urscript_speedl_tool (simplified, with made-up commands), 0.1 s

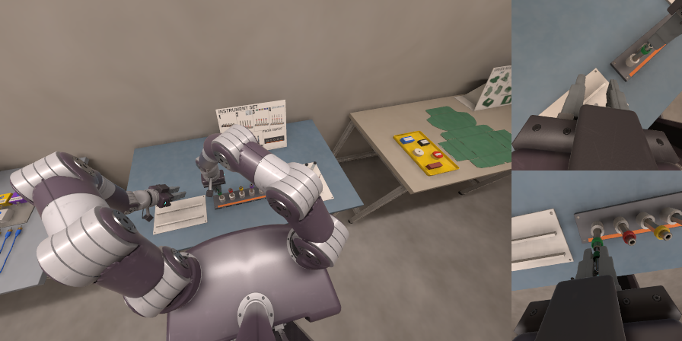R -182 740 372, 0 100 0, 97 0 23, 11. L -348 711 340, 41 74 54, 80 -1 -60, 34. Base. Camera 890, 0 84 54, 100 0 0

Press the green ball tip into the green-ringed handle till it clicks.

right: speedl(in_tool([-0.002, -0.002, 0.040, 0.00, 0.00, 0.00]), a=5)
right: rq_move(255)
left: speedl(in_tool([0.000, 0.000, 0.000, 0.00, 0.00, 0.00]), a=5)
left: rq_move(162)
set_base([0.000, 0.000, 0.00])
